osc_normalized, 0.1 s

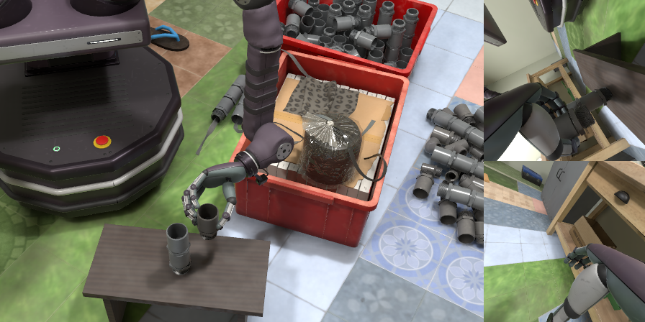R 686 -397 560, 0 0 -100, 100 0 0, 114, tips 15 -24 137, 21 109 141, 4 109 141, -13 110 136, -28 111 118. L 597 274 337, 87 -44 -24, 45 89 1, 40, tips 16 -12 139, 21 -67 141, 4 -67 140, -12 -67 136, -28 -64 121. Camera 1445 136 1496, -65 17 -74, 23 97 2

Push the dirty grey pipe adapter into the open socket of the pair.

[0.000, 0.000, 0.000, 0.000, 0.000, 0.000, -1.00, 0.000, 0.000, 0.000, 0.000, 0.000, 0.000, 0.000, 0.000, 0.000, 0.000, 0.000, 0.000, 0.000, 0.000, 0.000, 0.018, -0.049, 0.110, 0.033, 0.046, 0.053, 0.55, 0.000, 0.000, 0.000, 0.000, 0.000, 0.000, 0.000, 0.000, 0.000, 0.000, 0.000, 0.000, 0.000, 0.000, 0.000]
